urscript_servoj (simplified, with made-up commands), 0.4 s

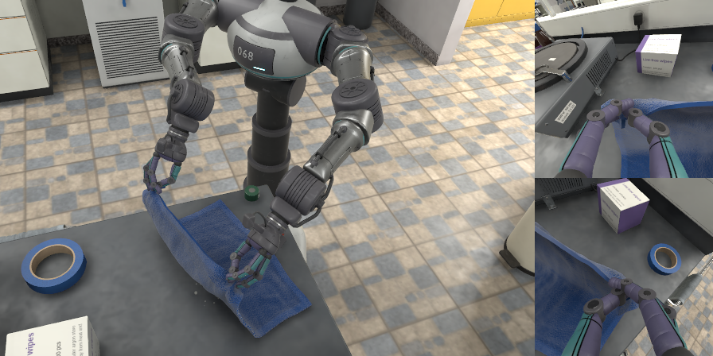R joints 98 -15 80 37 -113 -62 130, 521 65 177, 70 3 -72, 27 -94 22, 0, tips 0 5 92, 8 -9 93, -8 12 96. L joints 99 36 63 44 -57 -21 58, 594 292 179, 85 -14 -50, -31 -91 -27, 0, tips 0 3 96, 8 4 95, -8 -7 96. Torso joints 391. Camera 912 513 792, -61 -34 -71, -54 84 6
right: servoj([1.7062, -0.2610, 1.3998, 0.6466, -1.9637, -1.0754, 2.2689])
right: rq_move(255)
right: set_thumb([0.000, 0.005, 0.092])
right: set_index([0.008, -0.009, 0.093])
right: set_middle([-0.008, 0.012, 0.096])
left: servoj([1.7257, 0.6284, 1.0979, 0.7595, -0.9962, -0.3714, 1.0124])
left: rq_move(255)
left: set_thumb([0.000, 0.003, 0.096])
left: set_index([0.008, 0.004, 0.095])
left: set_middle([-0.008, -0.007, 0.096])
set_torso([0.391])

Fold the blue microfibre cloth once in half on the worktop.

right: servoj([1.6280, -0.2598, 1.3516, 0.7126, -1.9367, -1.0878, 2.3331])
right: set_thumb([0.000, 0.015, 0.085])
right: set_index([0.008, -0.016, 0.089])
right: set_middle([-0.008, 0.000, 0.092])
left: servoj([1.6927, 0.6294, 1.0247, 0.7649, -0.9758, -0.4853, 1.0310])
left: set_thumb([0.000, -0.014, 0.085])
left: set_index([0.008, 0.014, 0.089])
left: set_middle([-0.008, 0.006, 0.090])
